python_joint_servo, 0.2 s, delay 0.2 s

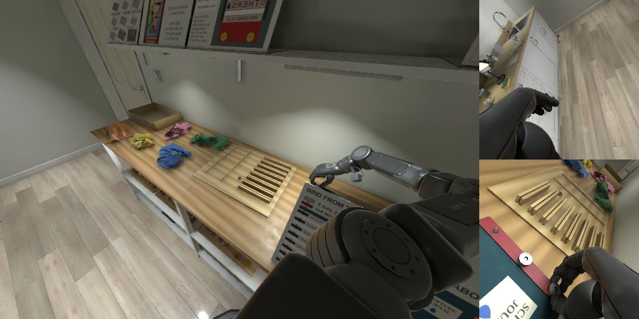R joints 101 120 -118 79 126 -55 -74, 167 -669 63, 0 0 -100, 96 29 0, 8, tips 12 40 123, 25 65 125, 6 61 124, -10 43 56, -22 42 51. L joints 98 94 -59 141 83 -105 70, 275 380 344, 0 0 -100, -87 -50 0, 96, tips 15 12 123, 21 -106 124, 4 -106 125, -13 -107 122, -28 -104 102. Torso joints 375. Base. Head -43 39. Camera 51 -61 620, 57 -53 -62, -68 -73 0
right.servo_j([1.760, 2.092, -2.059, 1.374, 2.198, -0.958, -1.300])
right.gripper.move(0.008)
right.move_thumb(0.012, 0.040, 0.123)
right.move_index(0.025, 0.065, 0.125)
right.move_middle(0.006, 0.061, 0.124)
right.move_ring(-0.010, 0.043, 0.056)
right.move_little(-0.022, 0.042, 0.051)
left.servo_j([1.716, 1.638, -1.036, 2.458, 1.454, -1.836, 1.228])
left.gripper.move(0.096)
left.move_thumb(0.015, 0.012, 0.123)
left.move_index(0.021, -0.106, 0.124)
left.move_middle(0.004, -0.106, 0.125)
left.move_ring(-0.013, -0.107, 0.122)
left.move_little(-0.028, -0.104, 0.102)
torso.move(0.375)
base.move(0.000, 0.000, 0.000)
head.move(-0.753, 0.673)

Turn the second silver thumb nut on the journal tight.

right.servo_j([1.733, 2.110, -2.048, 1.416, 2.178, -0.897, -1.221])
right.gripper.move(0.000)
right.move_thumb(0.025, 0.064, 0.112)
right.move_index(0.022, 0.051, 0.120)
right.move_middle(0.006, 0.051, 0.120)
right.move_little(-0.021, 0.041, 0.051)
left.servo_j([1.716, 1.639, -1.036, 2.457, 1.453, -1.835, 1.227])
head.move(-0.751, 0.672)
